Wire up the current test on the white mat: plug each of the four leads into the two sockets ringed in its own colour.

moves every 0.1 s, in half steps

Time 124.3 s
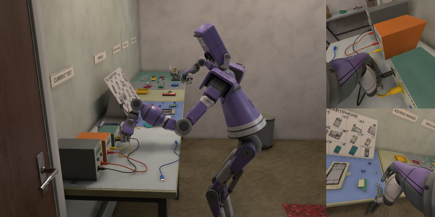C517 R543639873484595475415500552012t517528607i517566608m506543574r490540566e644610864 L440672663468593520507481598000t514462606i519448608m507456571r490459562e524655670

L473500507
L476500507501502502500
hold
L481498508
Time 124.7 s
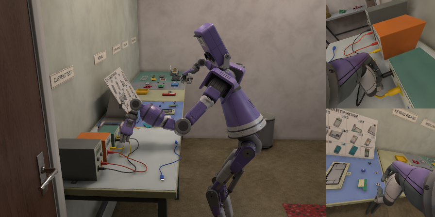C517 R543639873484595475415500552012t517528607i517566608m506543574r490540566e644610864 L439672663468593520507481598000t514462606i519448608m507456571r490459562e524655670

L483498507i501506497r500501501
L492498503t504499499i500502498m499500501
L504500499t504505501i499493499m499500502r500501502
L509500499t503509500i498488499r500500503
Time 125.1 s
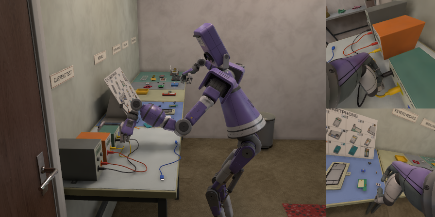C517 R542639873484595475415500553012t517528607i517566608m506543574r490540566e644610864 L439672663467592521508481598000t516463606i519445608m506456572r490460564e525656670

L509498499t502510501i499488500m500500502
L510486498t500506500i499493500m500500502
L510476498
L512470499
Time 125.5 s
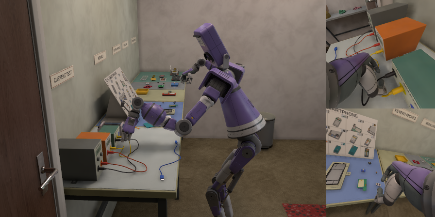C517 R542639873484595475415500552012t517528607i517566608m506543574r490540566e644610864 L441670663468592521508481598012t517472607i517434608m506456574r490460566e525656669

L510472500
L504482499
L502492499
hold
hold
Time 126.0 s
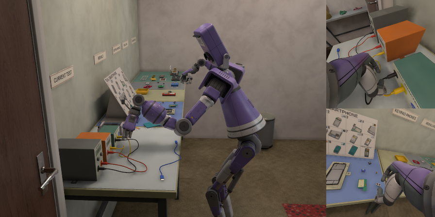C517 R542639873484595475415500552012t517528607i517566608m506543574r490540566e644610864 L442666662468592521508481598012t517472607i517434607m506456574r490460566e525655668

R494502485t500497500i500502500 L502498503498506501500
R489506466500498500500 L507494507498512501500
R478510442500496500500i500502500 L512490511498520501500
R471514420500496500500 L515484514497528502500
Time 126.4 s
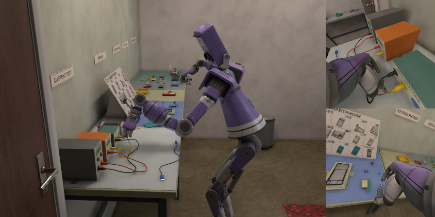C517 R540640866485595475414500551015t517526606i517568608m506543574r490540566e642609865 L444664664469592522516482597012t517472607i517434607m506456574r490460566e526655666

R465518405500494500500 L517482520497532502500
R463518399500494500500 L519482521497536502500e523502474
R462520397500494500500 L519480521497538502500e523500474
R461520393500494500500 L519478521498538504500e523500477
